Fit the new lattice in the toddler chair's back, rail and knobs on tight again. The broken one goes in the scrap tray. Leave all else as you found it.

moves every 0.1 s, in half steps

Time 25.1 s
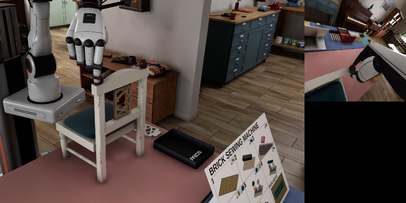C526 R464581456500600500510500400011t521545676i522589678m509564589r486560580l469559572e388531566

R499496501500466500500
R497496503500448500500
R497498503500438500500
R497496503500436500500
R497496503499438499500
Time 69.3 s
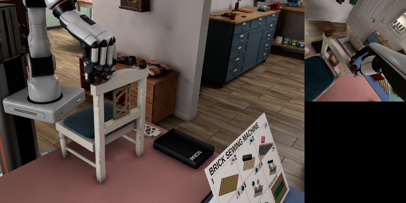C526 R464581456500600500597500475003t500550677i541586678m510563599r486558589l469558579e388534552

Rt517491500i485509500
Rt517492500i483507500
Rt511499499i489500499
Rt505507498i496492498
Rt503514497i501486497
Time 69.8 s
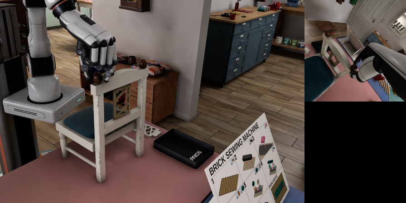C526 R464581456500600500597500475013t520543677i522593677m510562599r486558589l469558579e387534552

Rt499514497i502486498
Rt498513497
Rt497513497i503487497
Rt497514497i505487496
Rt496515497i506487496
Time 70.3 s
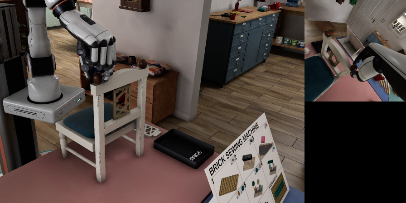C526 R464581456500600500597500475009t516545677i524590678m510562599r486558589l469558579e387534552

Rt496517497i506486496
Rt497517498i505486497
Rt499518498i504485497
Rt500517498i502485497
Rt496504500i504497500
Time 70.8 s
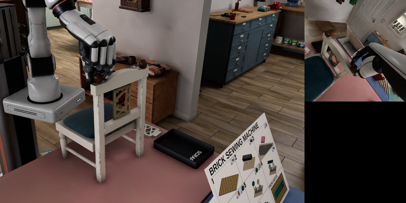C526 R464581456500600500597500475002t506551678i536585678m510562599r486558589l469558579e387534552

Rt496501500i504500500
Rt495499500i504502500
Rt499497499i502504499
Rt506493500i495508500
Rt514490500i487509500
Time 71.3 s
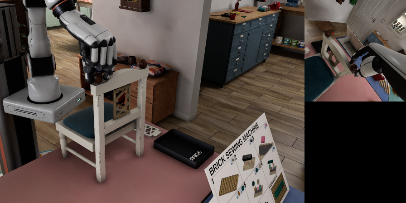C526 R464581456500600500597500475004t502549677i540588678m510563599r486558589l469558579e387534552

Rt518491500i483508500
Rt514496499i487502499
Rt507504499i493495499
Rt503512498i499488498
Rt501515498i501486498
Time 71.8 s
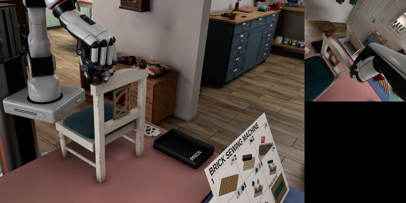C526 R464581456500600500597500475011t521544677i522591677m510562599r486558589l469558579e387534552

Rt498513497i502487497
Rt497513497i503488497
Rt496513497i504487497
Rt496514497i506487497
Rt495516497i506486497
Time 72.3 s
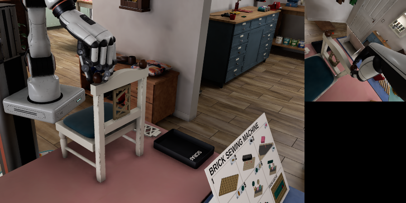C526 R464581456500600500597500475009t516546677i526590678m510562599r486558589l469558579e387534552

Rt496517497i506485496
Rt497518497i504485496
Rt499518498i503485496
Ri500485496
Rt496502500i503498500
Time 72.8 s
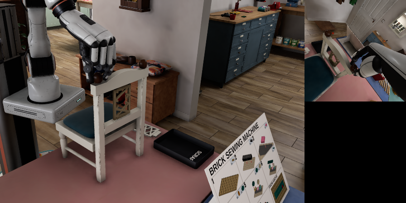C526 R464581456500600500597500475000t504553677i537584678m510562599r486558589l469558579e387534552

Rt495499500i504502500
Rt497497500i504503500
Rt503494500i499506500
Rt511491500i490509500
Rt517490500i484509500
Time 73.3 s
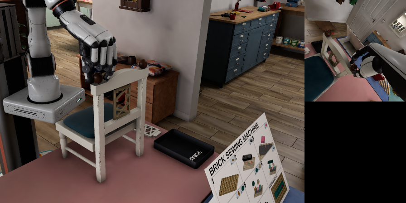C526 R464581456500600500597500475005t503549678i539589678m510563599r486558589l469558579e387534552

Rt516493500i484506500
Rt510501499i491498499
Rt504509498i497490498
Rt502515497i501485498
Rt499514497i502486498
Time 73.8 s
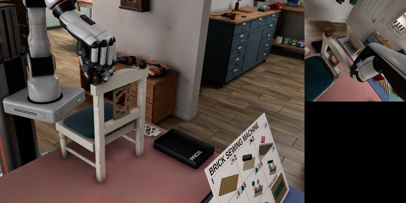C526 R464581456500600500597500475011t521545677i522591677m510562599r486558589l469558579e387534552

Rt498513497
Rt497514497i504487497
Rt496514497i505487496
Rt496516497i506487496
Rt496517497i506486496
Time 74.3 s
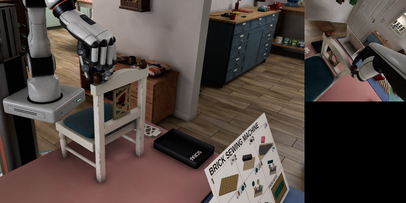C526 R464581456500600500597500475009t515546677i526589678m510562599r486558589l469558579e387534552

Rt497518497i505486496
Rt499518498i503485497
Rt501517498i501485497
Rt496503500i503497500
Rt496500500i504501500
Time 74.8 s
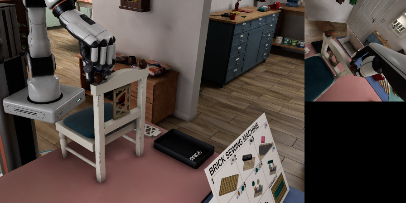C526 R464581456500600500597500475000t504552677i538583678m510562599r486558589l469558579e387534552

Rt495499500i504503500
Rt500496500i501505500
Rt507493500i493508500
Rt515490500i486509500
Rt517492500i483507500
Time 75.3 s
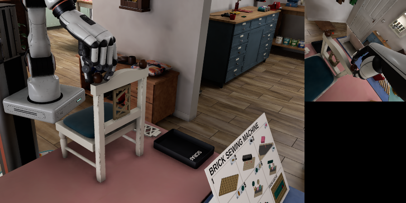C526 R464581456500600500597500475011t508546678i533593678m510563599r486558589l469558579e387534552

Rt513497499i488501499
Rt507506498i495493498
Rt503513498i500487498
Rt501514498i501486498
Rt498513497i502488497
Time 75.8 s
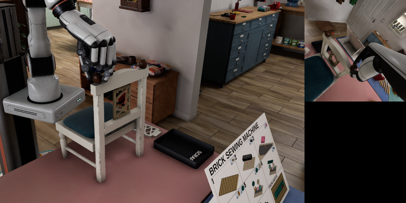C526 R464581456500600500597500475010t521545677i522591677m510562599r486558589l469558579e387534552

hold
Rt498513497i503488497
Rt498513497i503488497
Rt498513497i504488497
Rt498514497i504487497
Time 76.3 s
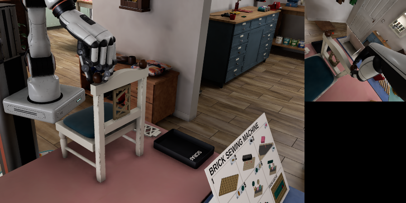C526 R464581456500600500597500475009t517546677i525590678m510563599r486558589l469558579e387534552

Rt498514497
Ri502487497
hold
Rt502509498i501492498
Rt500501499i501500499
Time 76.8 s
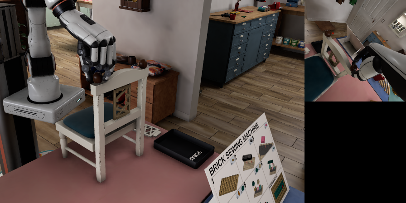C526 R464581456500600500597500475008t514546677i529589678m510563599r486558589l469558579e387534552

Rt498496500i502505500
Rt499496500i501505500
Rt502496500i497504500
Rt506497500i494503500
Rt508498500i493502500
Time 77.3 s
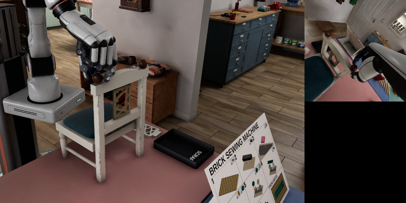C526 R464581456500600500597500475016t515541677i527595678m510563599r486558589l469558579e387534552

Rt499500500i501500500
Rt500499500i499499500m500500503r500500502l500499501
Rt502498499i497498500m499499507r500498504l500499502
Rt505498499r500499504l500500502
Rt503496500i498502500m499500503r500500503l500500502
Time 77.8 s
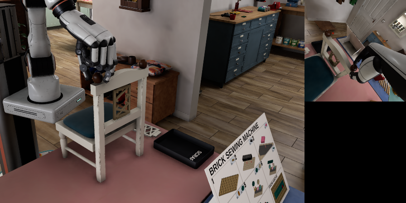C526 R464581456500600500597500475017t520539677i522595678m509561605r486557592l469557581e387534552

Rt501497500l500499502
Rr500500501
Rl501499501
R499498501500508500500l501499501
R499498501500524500500l501499501
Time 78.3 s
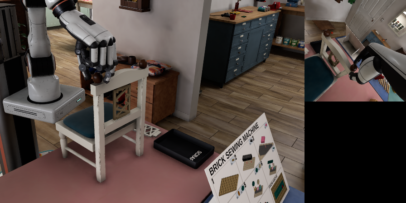C526 R464581455500600500595500470021t521536676i522597678m509562605r486557594l470556584e387534552

R500498503499542499500
R501496504499554499500
R500496503499560499500
R501496501499562499500
R501496501497564500500
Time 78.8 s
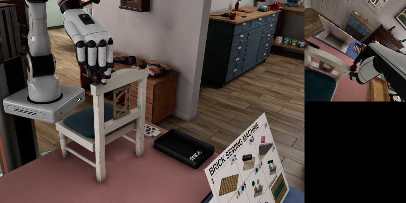C526 R464581456500600501571500430021t521536676i522597678m509562605r486557594l470555584e384531563

R500496503499562501500
R500498503499562501500
R501498501499566501500
R501498501499570501500
R500498500499566501500t500503500i499497500
